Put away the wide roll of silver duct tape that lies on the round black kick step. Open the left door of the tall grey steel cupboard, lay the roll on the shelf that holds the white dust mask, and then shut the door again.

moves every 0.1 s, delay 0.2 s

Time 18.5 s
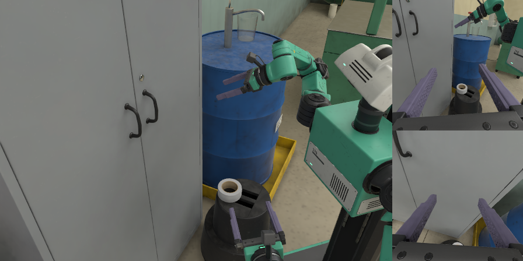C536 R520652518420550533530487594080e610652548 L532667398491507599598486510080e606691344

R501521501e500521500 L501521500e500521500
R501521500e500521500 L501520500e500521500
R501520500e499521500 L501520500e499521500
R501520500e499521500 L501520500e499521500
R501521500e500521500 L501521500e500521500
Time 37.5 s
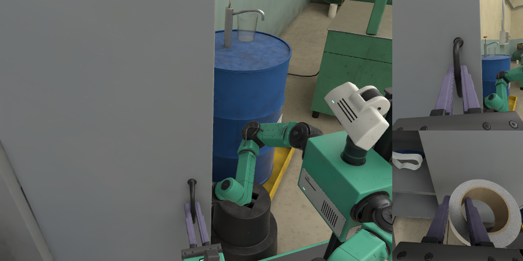C536 R483752483430561538547499588028e554711526 L496648386482483597598500518011e571683357

R475467464500497500500
R474466466500496501500
R472465468500496501500
R470465471500495500500
R469464474499495501500
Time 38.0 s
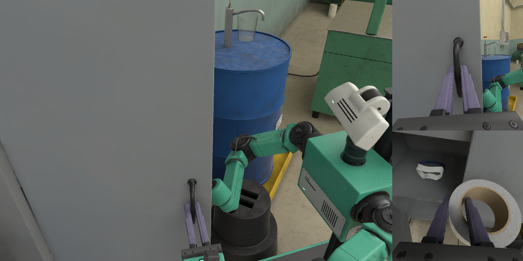C536 R469736464428561534542499591028e542710507 L496648386482483597598500518011e571683357

R468462477499495501500
R466462481500494501500
R464462487500493501500
R462462492500493501500
R460463497500493501500
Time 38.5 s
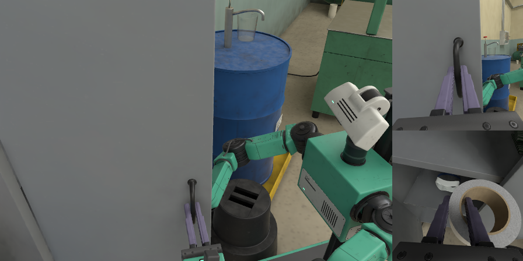C536 R450717451426561527533499594028e534699493 L496648386482482597598500518011e571683357

R459467502500492501500
R457477510500490501500
R457489517500489501500
R465505523500489502500
R475518526500491502500
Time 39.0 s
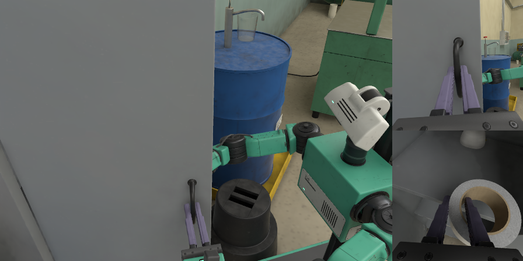C536 R426702451423562515518499598028e531685482 L496648386482482597598500518011e571684357

R483522524500494501500
R490518518500496501500
R495515512500497501500
R498514509
R501507505501499500500
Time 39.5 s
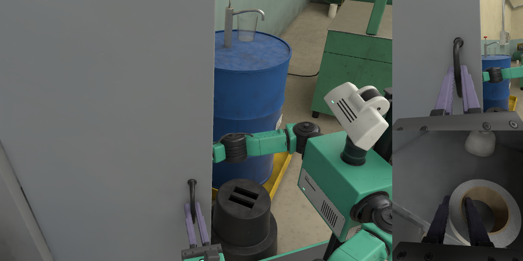C536 R414711461421561504505500600027e531687483 L496648386482482597598500518011e571684357

R503501502
hold
hold
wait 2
R503499501
R503501501
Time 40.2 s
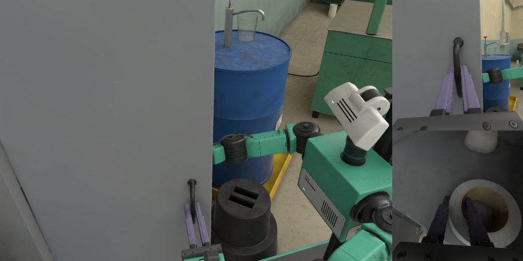C536 R413715463421561503503499600027e532688483 L496648386482482597598500518011e571684357

R504502500
R504503500
R504503501
R504504500
R504498500 L503499501500500500500
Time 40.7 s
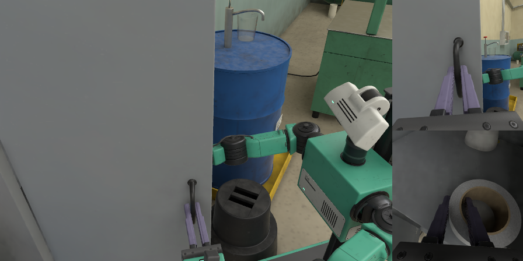C536 R413717463421561503503499600027e532688483 L496648386482482597598500518011e571683357

hold
hold
R503498501
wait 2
R503498501500500501523
hold
R503498501500500500500
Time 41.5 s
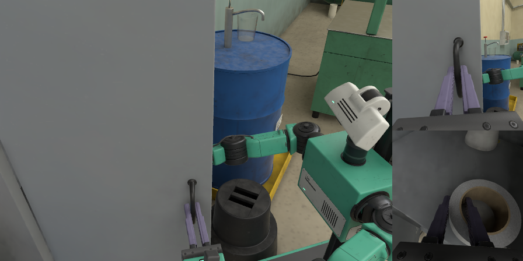C536 R413717463421561503503499600027e532689483 L496648386482482597598500519011e571683357

hold
R503498500
R507493499
R512485499
R517478498
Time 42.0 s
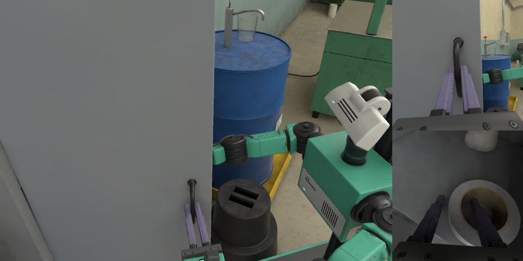C536 R413716463421561503503500600050e532689485 L496648386482482597598500519011e571683357

R521474494500499500497
R527472488500499499497
R532472483499498499500
R537474480499498498500
R543479481500498497500
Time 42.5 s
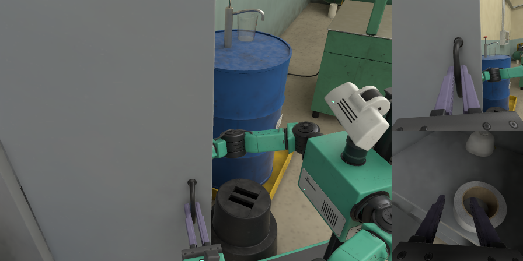C536 R424704459421561502502500600047e532690496 L496648386482482597598500518011e571683357

R548487494500498495500 L503499508500499500500
R550495511500498492500 L503499518500497500500
R549500525500499491500 L502499532500495500500
R547504531500499491500 L500499544500494500500
R544507535500499490500 L497499551501494500500
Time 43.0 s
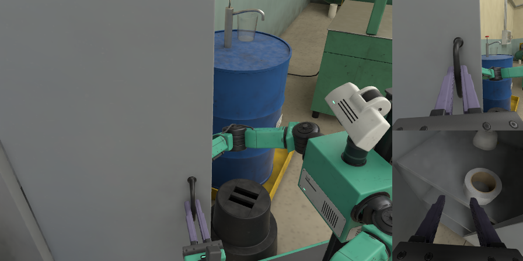C536 R448696457425567498498500600047e536693509 L496649391478483596597500523011e573693357

R542508537500500490500 L494499552501494500500
R541508537500500490500 L490499552501493500500
R541508537500500490503 L487499551501492500500
R539508537500500491500 L483499549501492500500
R536508535501500491500 L480499548500492500500
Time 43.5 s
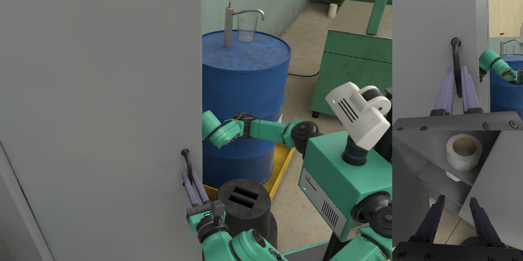C536 R471700476436577498497500600047e549692530 L491648418463483591593500537011e573704363

R528506527501500492500 L477499546500492500500
R520504519500500494500 L474498544500492501500
R512502510 L471498541500491501500
L469498539500490501500
L466498536500490501500
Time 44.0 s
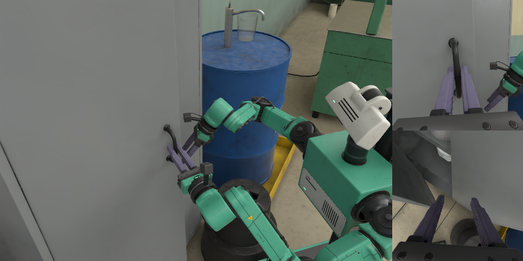C536 R486703491445584498497500600050e564683543 L478648445449482584585499552011e566701376

L465498534500491501500
L467498527499491501500
R501499499 L472498520499492501500
L481498512499495500500
L490498504499497500500
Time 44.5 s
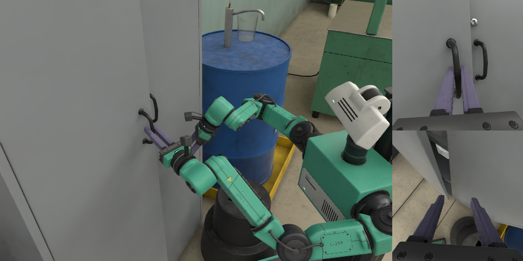C536 R486703491446584498497500600050e563683543 L459648465434482573574499567011e561690396

L495497500499498500500
R503497498 L497497499499498500500
L497498499499498501500
Re500501500 L496497500499497501529e501481508
L497497498
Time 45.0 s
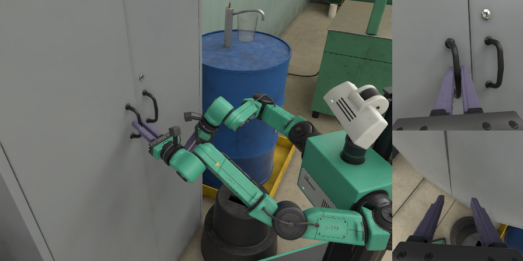C536 R486703491446584498497500600050e563683543 L452649470430482570571499571011e561681403

L502499500500500500500
L502502502500500500471
R501499500
hold
hold
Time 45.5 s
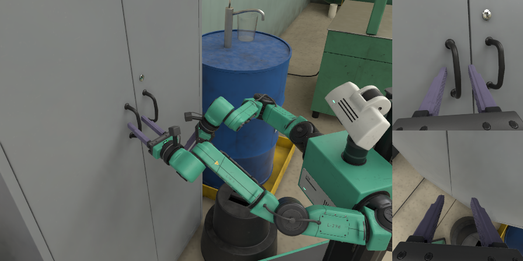C536 R486703491446584498497500600050e563683543 L452649470430482569571500571032e561681404

L508499493500500500530
L514499487500500500533
L521499480
L527498475500500500537
L531498471
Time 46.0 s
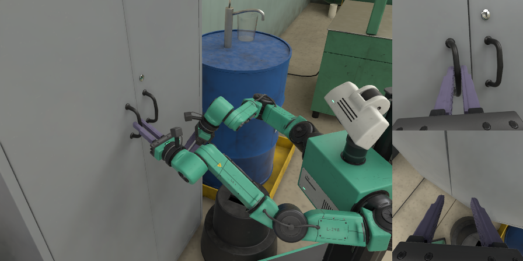C536 R486703491446584498497500600050e563683543 L455649467430482569570500571012e561690398

L530499471501501500539
R501500501 L523500477
L516499484500500501500
L509499492
hold
